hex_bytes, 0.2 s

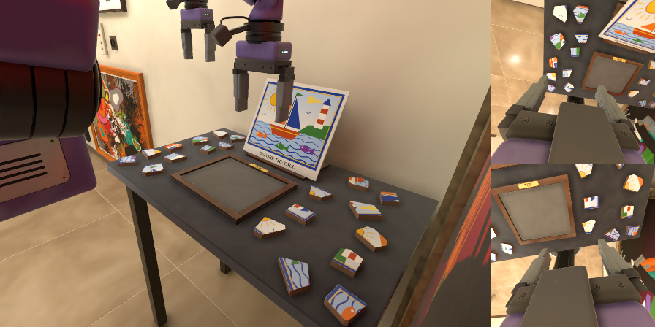R 32 134 517, 0 100 0, 72 0 -69, 94. L -139 64 859, 0 100 0, 73 0 -68, 94. Base. Camera 1179, 1 44 90, 100 -2 0

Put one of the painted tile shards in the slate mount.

821A2D9DA7DC84AADE000800800800800800800000800800800
